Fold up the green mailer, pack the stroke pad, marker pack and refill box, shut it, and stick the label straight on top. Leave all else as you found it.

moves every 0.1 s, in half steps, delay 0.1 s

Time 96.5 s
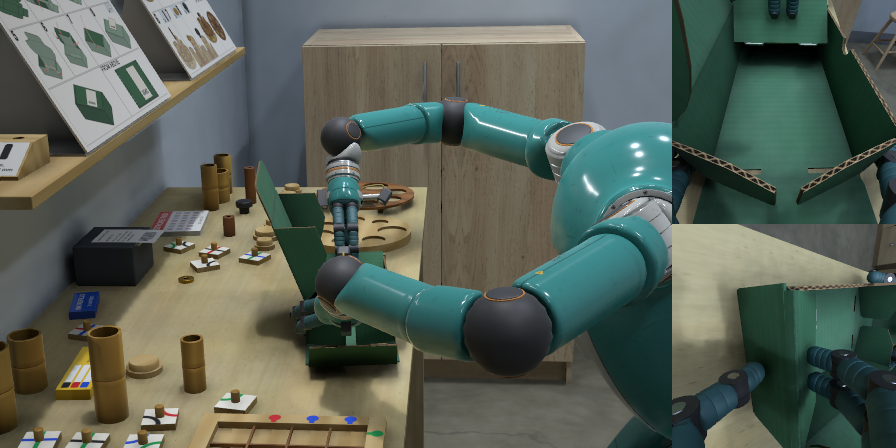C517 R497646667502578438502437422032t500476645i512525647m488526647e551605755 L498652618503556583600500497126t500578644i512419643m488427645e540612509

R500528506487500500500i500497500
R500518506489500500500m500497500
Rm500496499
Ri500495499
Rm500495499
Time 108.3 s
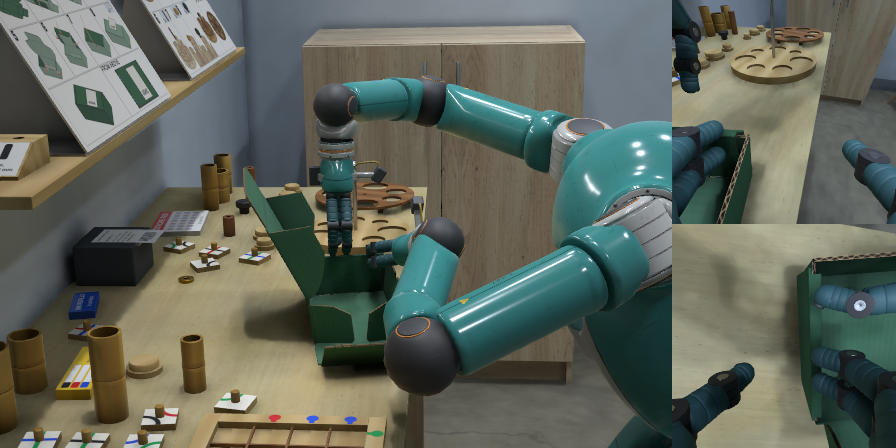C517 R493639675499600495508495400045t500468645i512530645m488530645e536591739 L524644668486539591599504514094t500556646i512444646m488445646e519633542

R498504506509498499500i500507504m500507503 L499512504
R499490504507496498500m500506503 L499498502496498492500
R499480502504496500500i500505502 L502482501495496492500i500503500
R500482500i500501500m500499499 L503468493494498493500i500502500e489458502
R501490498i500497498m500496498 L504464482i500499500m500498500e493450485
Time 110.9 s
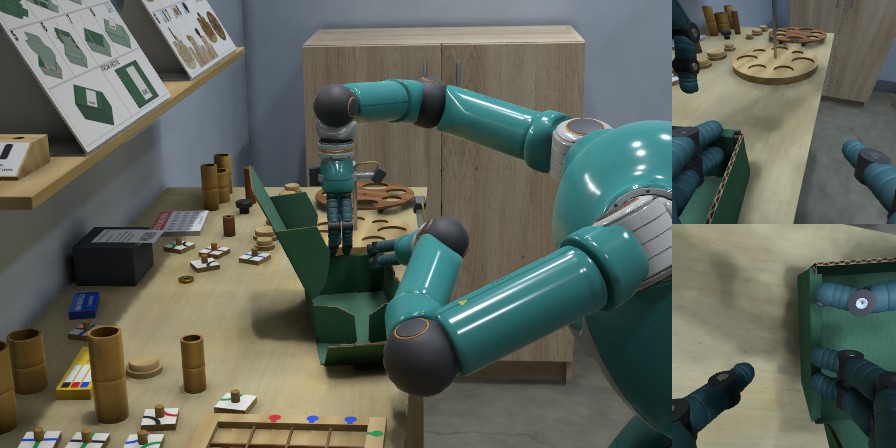C517 R493639675499600494510495401044t500468645i512529645m488529645e536592739 L524644669484539591599503516095t500556646i512444646m488444647e519634544

Rm500511504 Li500502501m500504500
R501528503i500512504m500511503
R499512502i500513504m500512503 Li500503501
R499496502e495486490 L497504501
R500482500 L499486497495502492500
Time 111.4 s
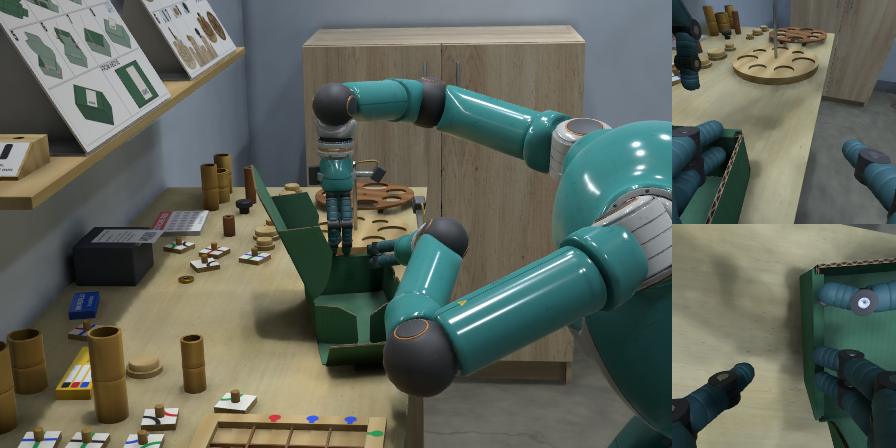C517 R493639676500600495510495401048t500468645i512532647m488533648e536592739 L524644669484539591599503516094t500556646i512445646m488445646e519634544

R500476500i500500499m500495498 L499472491494502493500
R502486501i500493497m500492497 L503462482495500496500i500499500m500499500
Ri500491497m500492498 L503470482m500498500
hold
Rm500498500 Lm500498500
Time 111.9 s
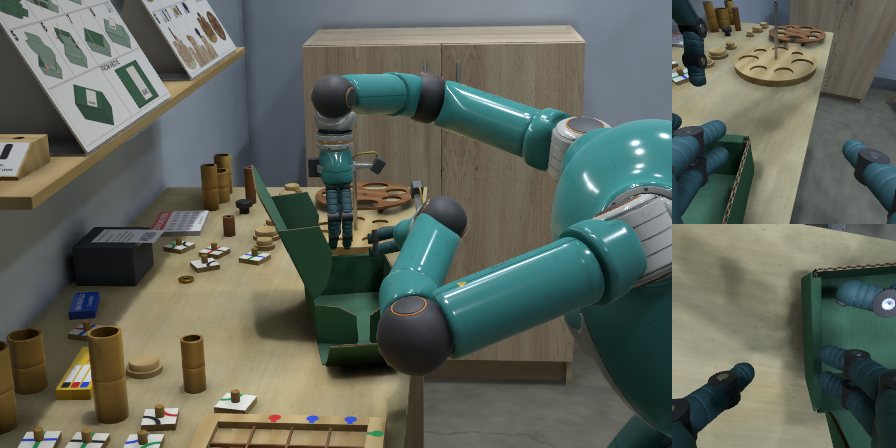C517 R493635676500600498510498401049t500468645i512535647m488534647e536589738 L524637666485543589599500516092t500556646i512446647m488447647e518626542

hold
hold
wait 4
Rt500504500i500495500m500495500 L503478463498500499500t500494500i500504500m500505500
R501502496 L504458425496498500500t500487500i500511500m500512500
R511506476494498500500t500504500i500495500m500495500 L493460404489500500500t500488500
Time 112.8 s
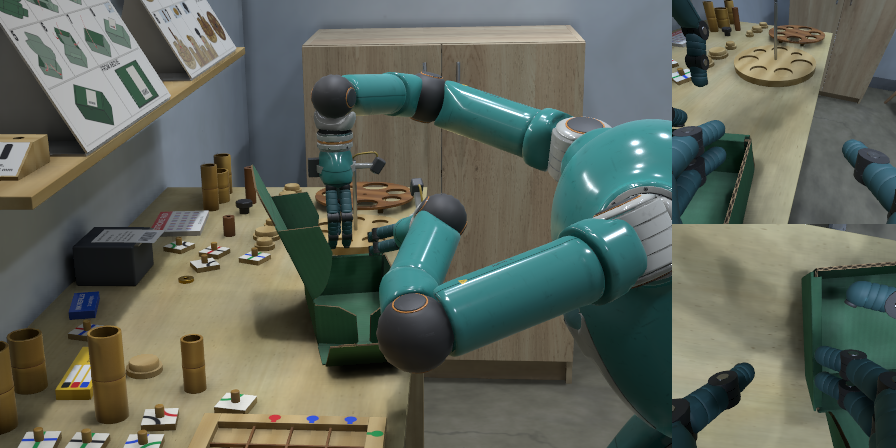C517 R493635676500600498510498401046t500468645i512532647m488532647e536589738 L524635663486544589599500516092t500555646i512446647m488446647e518623539

R519514460490496498500t500504500i500495500m500495500 L481476401484502498500i500511500m500512500
R517528466492498499500t500504500i500495500m500495500 L470484402480504497500t500496500i500511500m500512500
R511542476494498498500t500502500i500498500m500498500 L465488404478506496500t500497500i500511500m500512500
R506554489496498499500t500509498i500492498m500492498 L463490403479506494500t500495500i500512500m500512500
R501554498t500502500i500498500m500498500 L470492410479506494500t500491500i500512500m500512500
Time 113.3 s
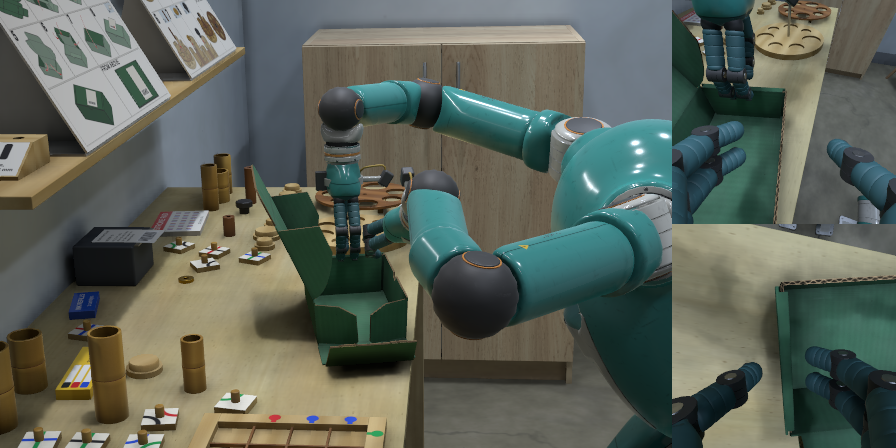C517 R497641669501600492512492401033t500474645i512524647m488524647e534592737 L518629636487557581599501515063t500543646i512462647m488464647e534602514

R500534500t500507498i500493498m500493498 L482496444486504497500t500488500i500511500m500505500
Rt500497501i500502501m500502501 Lt500488500i500506500m500505500
L500500500t500495500i500502500m500501500
Lt500494498i500507498m500509498
Lt500496500i500502500m500503500
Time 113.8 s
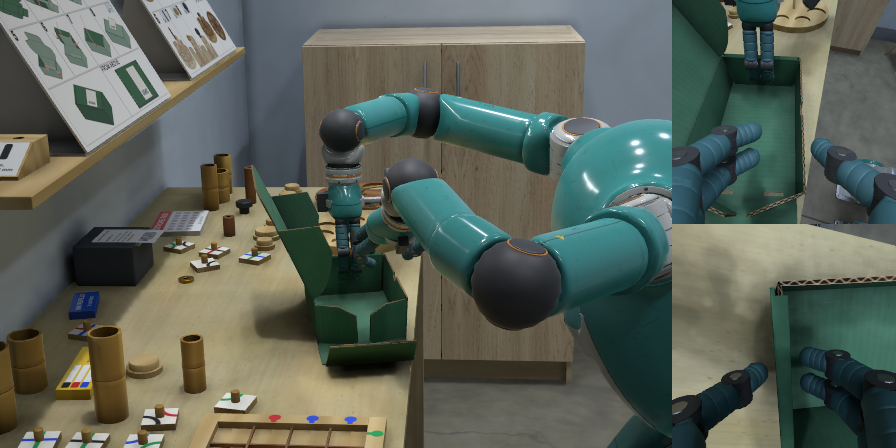C517 R497648668501600491513491401028t500477645i512522646m488522647e534596738 L514627624490565576599500513038t500529646i512475647m488474647e542598508

Rt500503501i500496500m500496500 L496502494498502499500t500493499i500506499m500505499
Rt500504500i500495500m500495500 L481502459494514500500t500498501i500499501m500499501
R500502500t500504500i500495500m500495500 L465500423490524498500t500496499i500503499m500503499e530490481
R500504500t500505500i500495500m500495500e501494503 L458500406491520495500t500500501i500498500m500498500
Rt500505500i500495500m500495500 L456502407493510489500i500498500m500499500
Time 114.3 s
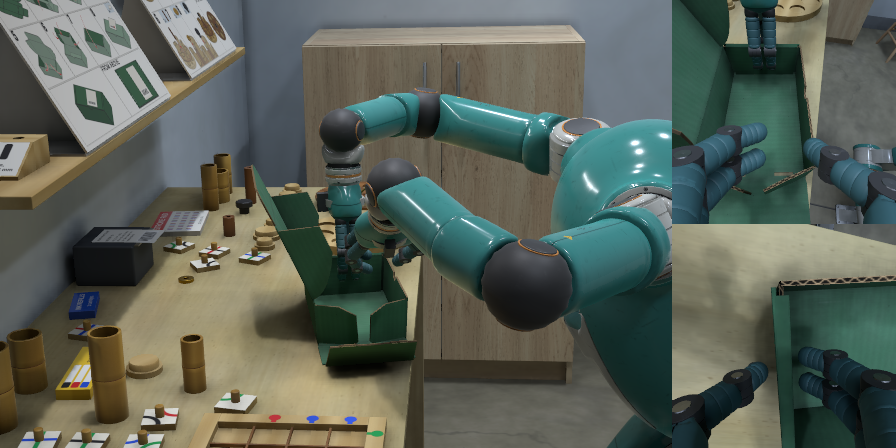C517 R497649668501600491513491401022t500480645i512518647m488518647e534596738 L508628612499568573600499502027t500524645i512479646m488479646e547597505

R500502500t500505500i500495500m500495500 L457512416496484477500
Rt500505500i500495500m500494500 L459520425499460468500t500501500
R500504500t500505500i500495500m500494500 L464524431501450464500
R502504501500502500500t500505500i500495500m500494500 L467522439503446463500
R506502502500512500500t500501500i500495500m500497500 L476522450503444463500
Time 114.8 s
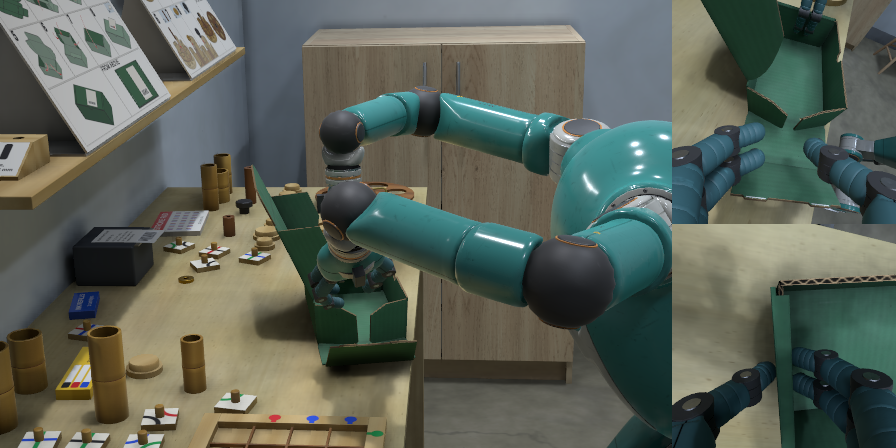C517 R497649668501600491513491401009t500486646i512512647m488512647e534596738 L498631592499569572595477523030t500524646i512477647m488477646e555595501

R512502502500524500500t500504498i500497498m500496498 L487520465503446463500
R515502501500528500500t500512494i500492496m500490495 L496520477503446463500
R515502501500526500500t500520490i500487493m500484492 L501520481501446464500
R508500501500518500500t500521490i500487494m500483492 L504520484501446464500
Rt500520490m500482492 L504520484503446463500
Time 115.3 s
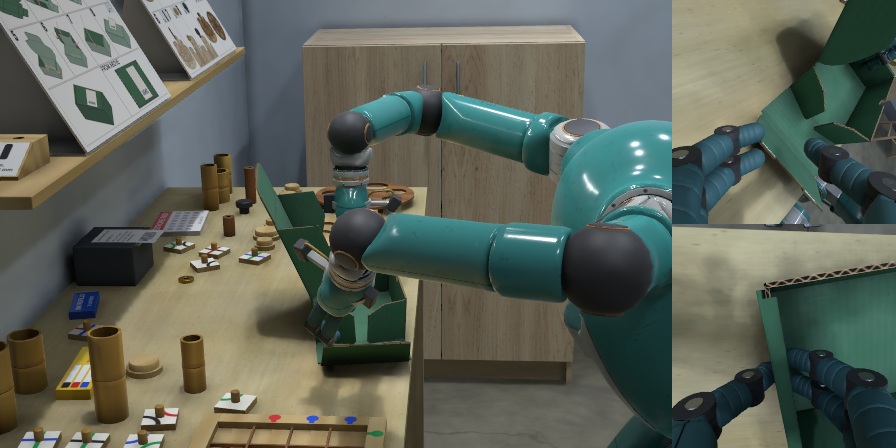C517 R500650669499600491492491401004t500488645i512509646m488510647e536595740 L495638582485570570553446566030t500525646i512477647m488477646e565590498

Ri500487494 L504520484503446463500
R500500500 L503518486502448465500
L503510493502468477500
hold
hold
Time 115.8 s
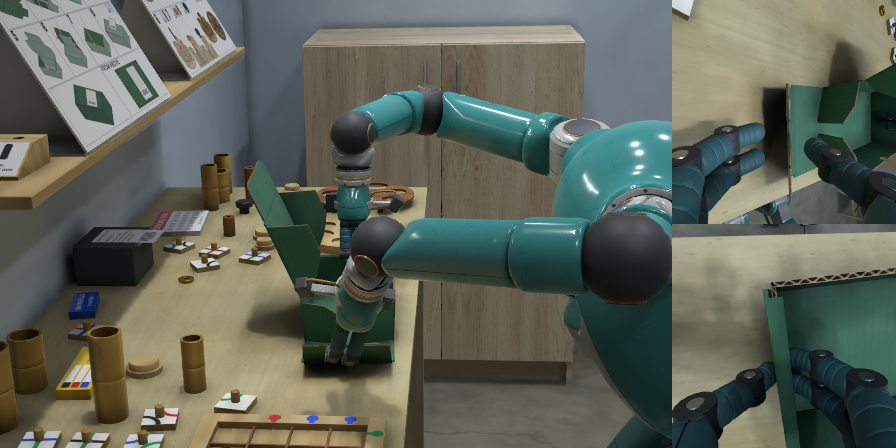C517 R500650669499600491491491401004t500489645i512509646m488510647e536595740 L495642579478574564508436576030t500525646i512477647m488477646e567588498

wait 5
Rt500510495i500493497m500491496
Rt500499500i500499500m500499500
Rt500498500i500501500m500501500
Rt500498500i500503500m500503500
Rt500497500i500504500m500504500
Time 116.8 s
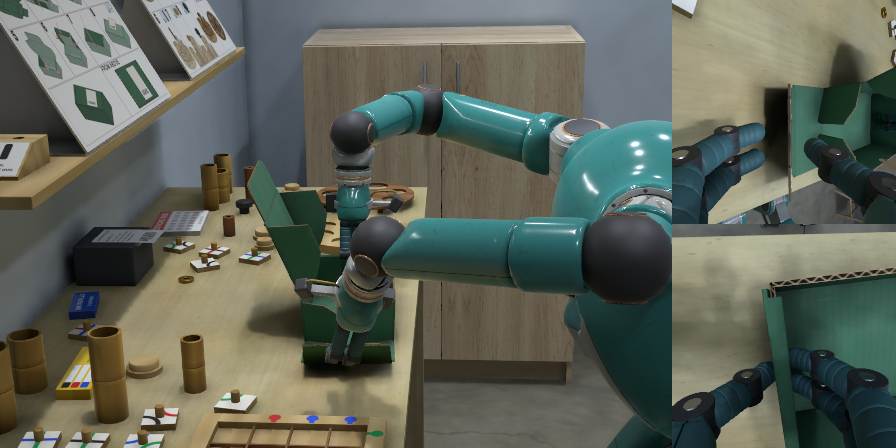C517 R500650669499600491491491401008t500486645i512510646m488512647e536595740 L495642579479574564508436576030t500525646i512477647m488477646e567588498

Rt500492500i500510500m500510500
Rt500483500i500517500m500517499
Rt500477500i500524500m500523499
Rt500474500i500527500m500526499
Rt500482500m500519500
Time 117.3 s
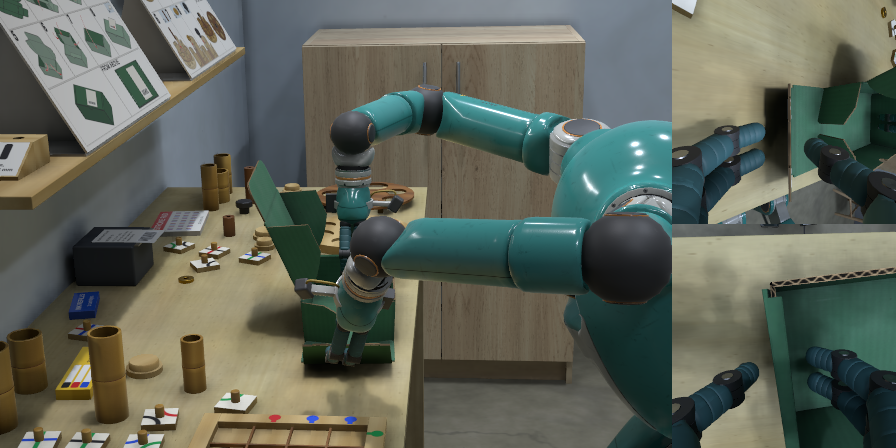C517 R500650669499600491491491401045t500467645i512529646m488530646e536595740 L495642579479574564508436576030t500525646i512477647m488477646e567588498

Ri500512500
hold
Rm500502500
hold
R499500497
R500502496503498499500
R499504491504498500500
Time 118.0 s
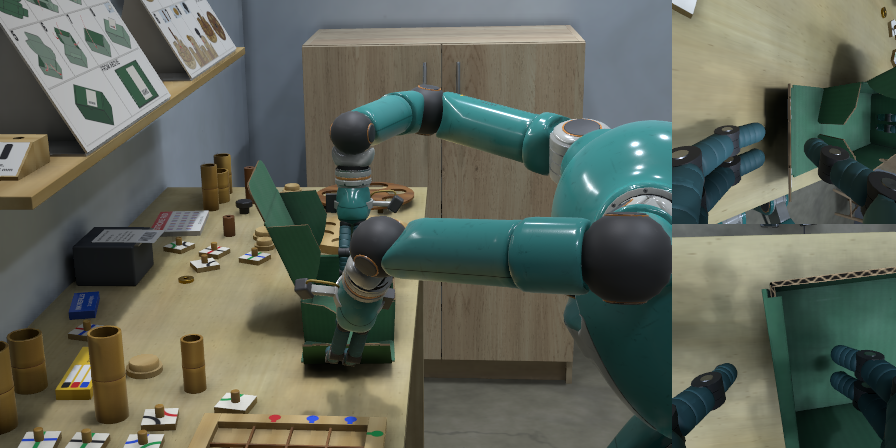C517 R500650668499600491491491401074t500454645i512545646m488545646e536595739 L495642579479574564508436576030t500525646i512477647m488477646e567588498

R497504490504498500500
R499504491504498500500
R499504491506498500500
R499504491506498500500
R499504491504498500500
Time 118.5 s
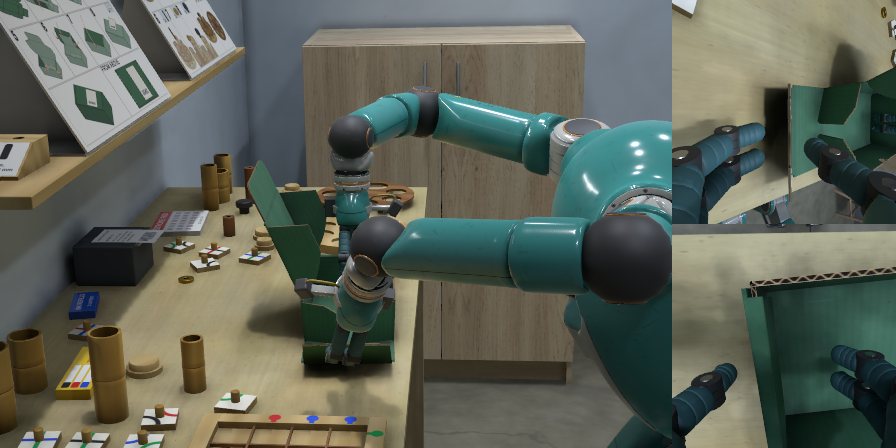C517 R500651666500600496493496400074t500454645i512545646m488545646e533595736 L495642579479574564508436576030t500525646i512477647m488477646e567588498

R499502491504498500500
R499502491504498501500
R499504491504498501500
R499504491504498500500
R497504490504498500500 L504506508500496500500
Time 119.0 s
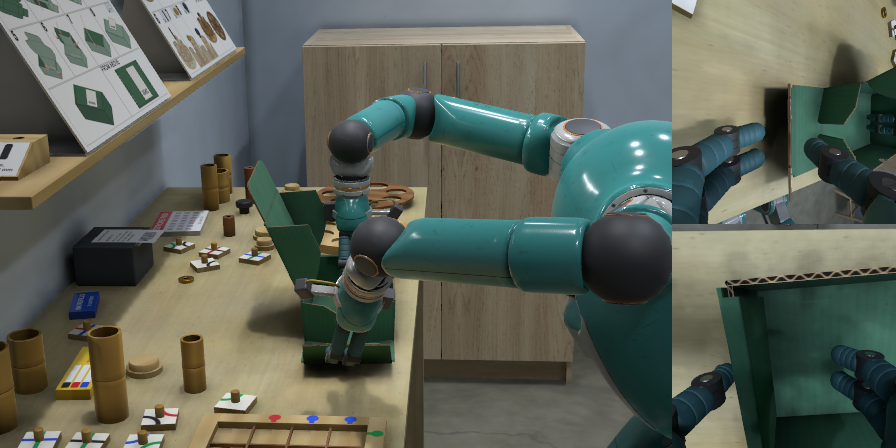C517 R499652664500600500495500400074t500454645i512545646m488545646e531595732 L495642579479574564508436576030t500525646i512477647m488477646e567588498

R499504491504496500500 L511516517503494499500
R499504491504498500500 L514524525504492500500
R499502491504498500500 L514526526504492500500
R498506493 L512526524504494501500
R499512497 L509524522502496501500
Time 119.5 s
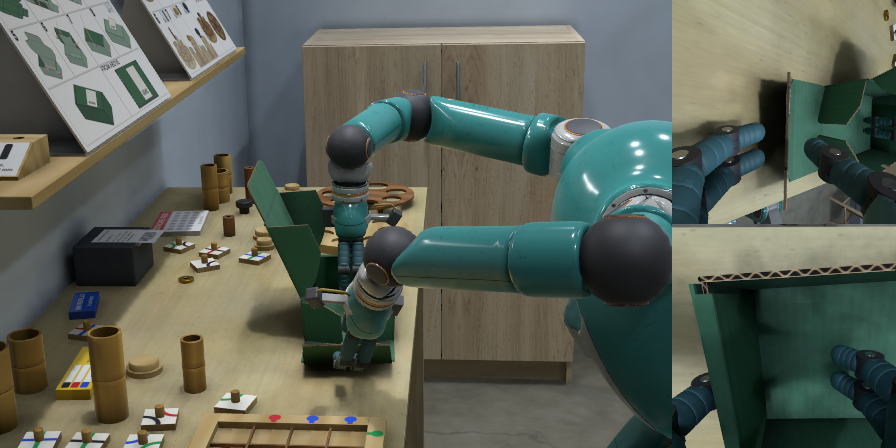C517 R499653661500600505497505400074t500454645i512545646m488545646e528596727 L498647584475572565503434575030t500525646i512477647m488477646e567589497

R500518500 L504522523
R500520500 L502522522500498500500
R500516500 L499516515
R501514503503500499500i500502501
R501514503m500502501
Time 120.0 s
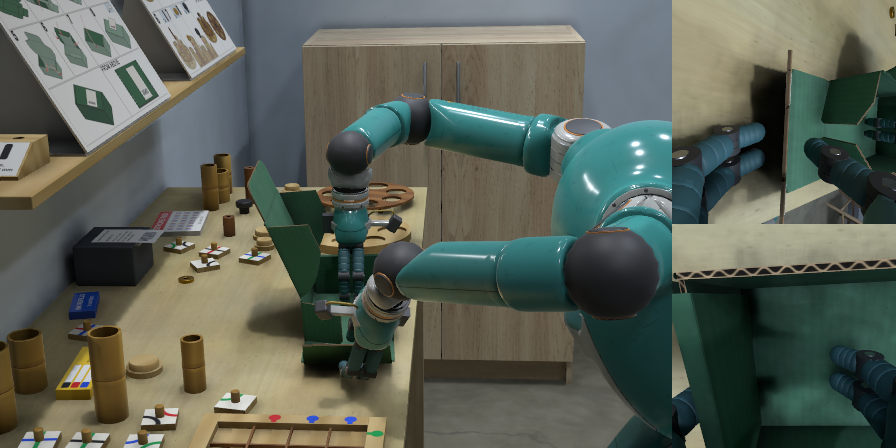C517 R499655661500600504497504400073t500454645i512544646m488544646e528597728 L499651590473572565502433574030t500525646i512477647m488477646e564592498

L500500500
Ri500503501m500502501
Rm500503501
Lt500495500i500505500m500504500
Ri500504501
Rm500503501 Lt500495500i500505500m500504500
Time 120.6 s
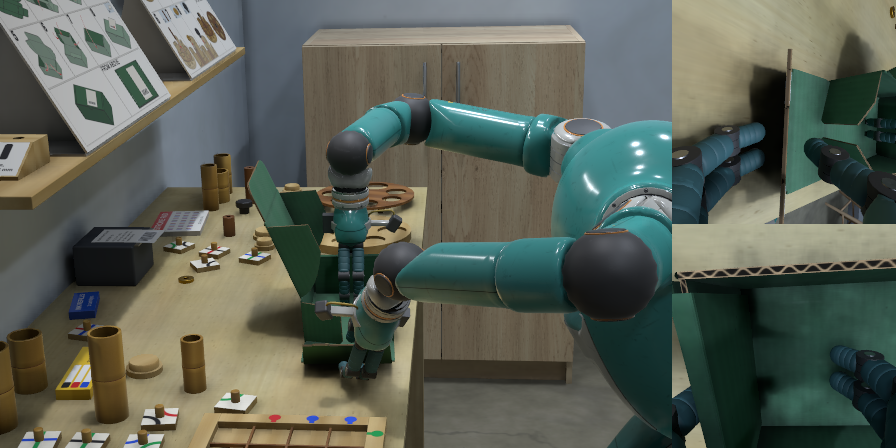C517 R499655661500600503497503400074t500454645i512544646m488544646e528597728 L499652590473572565502433575029t500524646i512477647m488478646e563592498

Lt500495500i500505500m500504500
Ri500504501m500504501 Lt500495500i500505500m500504500
Ri500505501 Lt500495500i500505500m500504500
Lt500495500i500505500m500504500
Lt500495500i500505500m500504500
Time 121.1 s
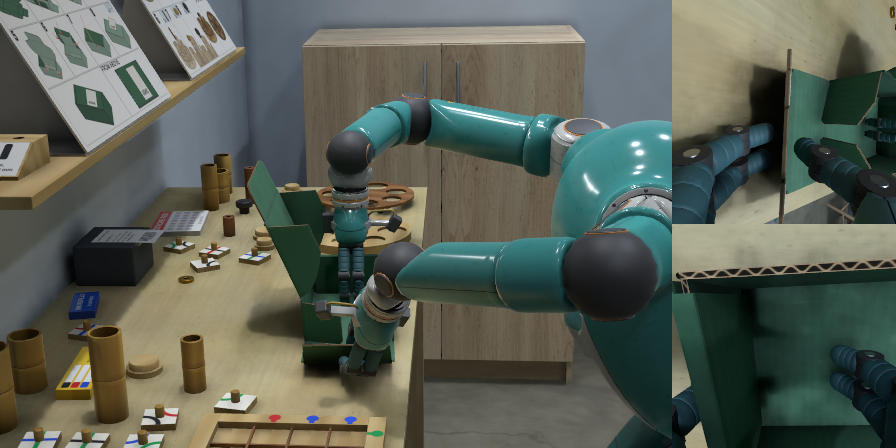C517 R499655661500600503497503400074t500454645i512544646m488545646e528597728 L499652590473572565502433575014t500516646i512485647m488484646e563592498

Ri500505501m500504501 Lt500495500i500505500m500504500
Lt500495500i500505500m500504500
Lt500495500i500505500m500504500
Ri500506501 Lt500495500i500505500m500504500
Lt500500499i500501500m500504501
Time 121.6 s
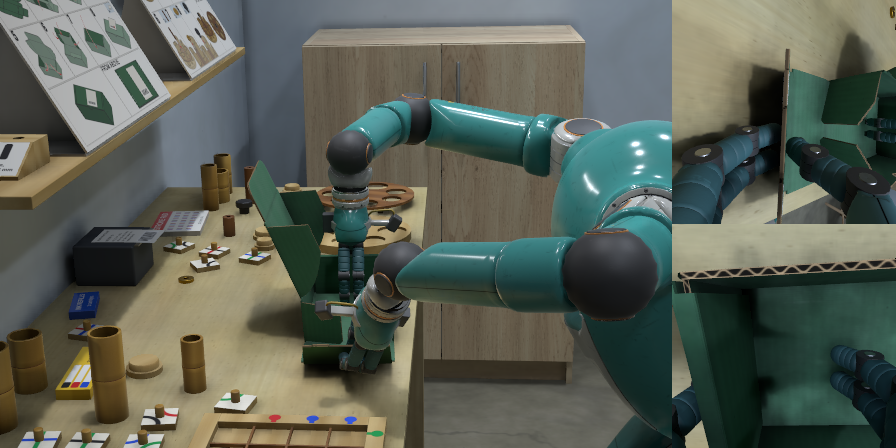C517 R499655661500600503497503400074t500454645i512545647m488545647e528597728 L499652590473572565502433575001t500509646i512491647m488490646e563592498

Rm500505501 Lm500504500
L497500501m500502500
L497498501498500499500t500488495i500509496m500506497
L497494501494500500500t500479491i500516493m500512494
Ri500506500m500505500 L499494504492500499500t500473485i500521489m500518490
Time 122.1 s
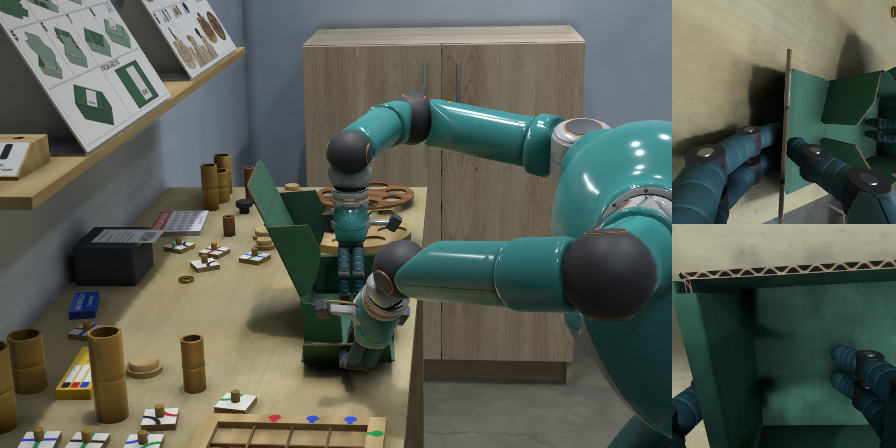C517 R499655661500600503497503400074t500454645i512545647m488545647e528597728 L499651590474572564501434575000t500508645i512492647m488493647e563592498

L500490506489500500500t500475486
L499484508485500501500
Ri500507500 L500476513481500499500t500477486e470504512
L498472516475500499500e454506519
L498466523468500501500e436510529
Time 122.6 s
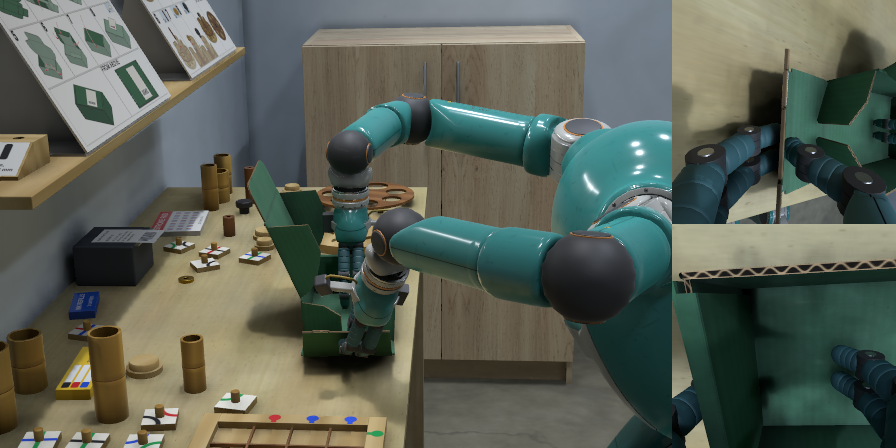C517 R499655661500600503497503400075t500454645i512545647m488546647e528597728 L499647592474581553502446584000t500506645i512492647m488492646e559593499

L500462530465500502500e419510545
Ri500507501 L498460535465500502500
L498460540466498500500
L499460549464498499500t500477487m500520490
L500464558466500500500
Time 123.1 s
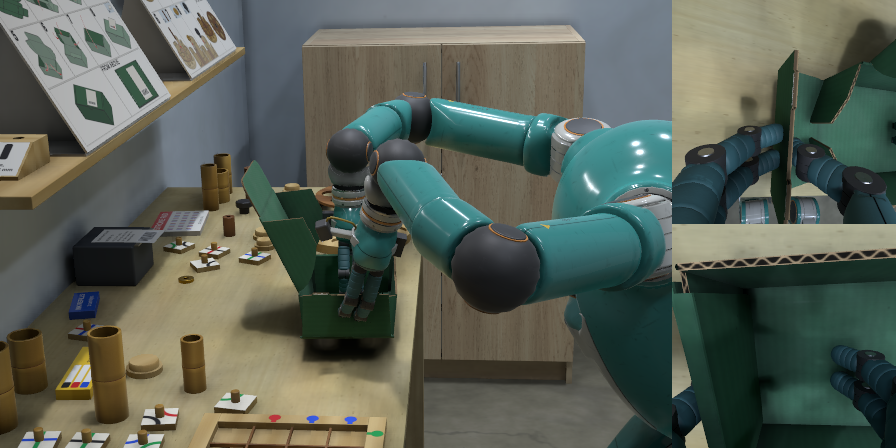C517 R499654661500600502497502400074t500454645i512544646m488545646e528597729 L500637601473594519502481598000t500507645i512493646m488491647e532595518

L499470566471502502500
Ri500509501m500507501 L501478573478502502500
L501486577485500501500t500476485m500523489
Ri500511501m500509501 L500494579492500499500e466478586
Rt500502500i500512501 L499498566500502500500e483476558
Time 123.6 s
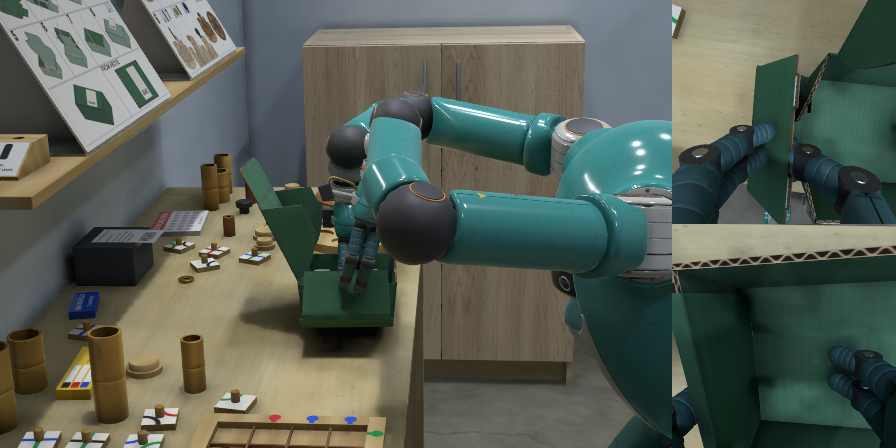C517 R499653661500600501497501400074t500452645i512543646m488543646e529596729 L500633613472596495501505600005t500503645i512484650m488479650e518590540

Rm500510501 L500498545
Rt500505501i500508501m500507501 Lt500485489
Ri500502500m500501500 L499506497t500489492m500516492
Rt500506500i500496500m500496500 Li500517491
Rt500511499i500492500m500492500 Lm500515493
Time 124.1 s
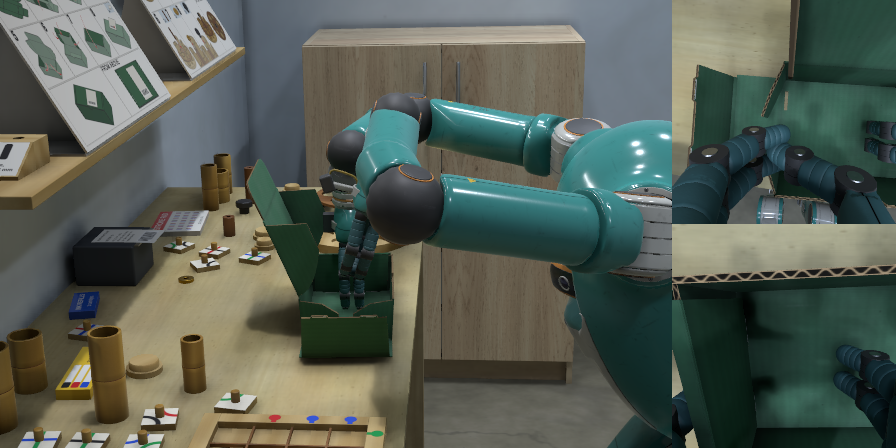C517 R499655661500600503497503400079t500452646i512548646m488547646e528597729 L500632620472596497502504600000t500496640i512497645m488496645e515587548

Rt500515499i500490500m500489500 L497500501t500491494i500513493m500512494
Rm500491500 L498498499t500505501i500500498m500500499
Rt500513499i500492500 L498496499t500522505i500485501m500486501
Rt500511500i500494501m500494501 L498494499t500523505i500480502m500483502
Rt500509500i500495501m500497501 L498482489509500499500t500523505i500482502m500483502
